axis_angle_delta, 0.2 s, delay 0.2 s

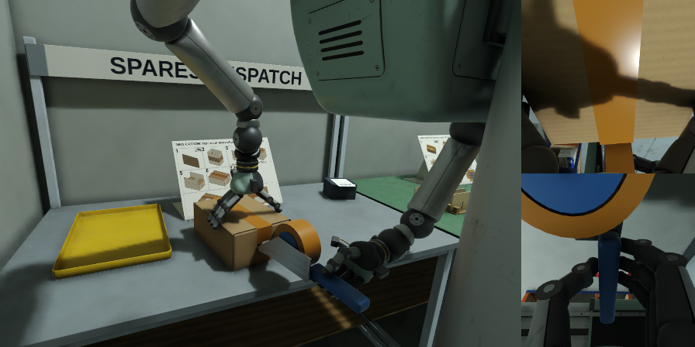R 197 -29 899, -10 99 -5, 15 -3 -99, 16, tips 0 -17 145, 23 18 146, 0 16 146, -23 14 146. L 489 15 916, 1 -2 -100, -5 -100 2, 126, tips 0 102 125, 23 -99 131, 0 -99 131, -23 -99 131. Base. Camera -180 344 1247, 85 -47 -25, -47 -88 3

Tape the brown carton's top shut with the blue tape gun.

right position: -2.7 -5.2 1.8; rotation: -0.12 0.99 -0.04 1.6; gripper: 0.1; thumb: 0.0 2.6 -1.3; index: 0.0 -2.2 -1.0; middle: 0.0 -1.6 -0.7; ring: 0.0 -1.2 -0.5
left position: -0.3 0.1 -0.4; rotation: 0.91 0.29 -0.29 0.9; thumb: 0.0 -0.5 0.5; index: 0.0 0.3 0.2; middle: 0.0 0.0 0.0; ring: 0.0 0.0 -0.1
base: 0.0 0.0 0.0
